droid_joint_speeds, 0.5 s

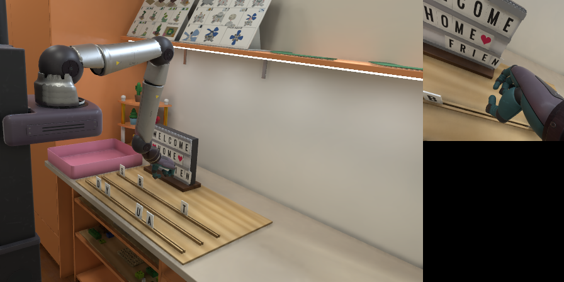R joints -6 82 10 101 6 -47 7, 517 147 99, 11 23 -97, 99 -9 9, 6, tips 18 32 107, 18 62 108, 6 43 74, -10 40 66, -22 40 60. Torso joints 963. Base. Camera -298 -1041 696, 64 71 -28, 75 -65 8

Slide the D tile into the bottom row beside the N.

[-0.43, 0.12, 0.26, 0.21, 0.49, -0.46, -0.07, 0.94, 0.000, 0.000, 0.000, 0.000, 0.000, 0.000, 0.000, 0.000, 0.000, 0.000, 0.000, 0.000, 0.000, 0.000, 0.000, 0.000, 0.000, 0.000, 0.000]
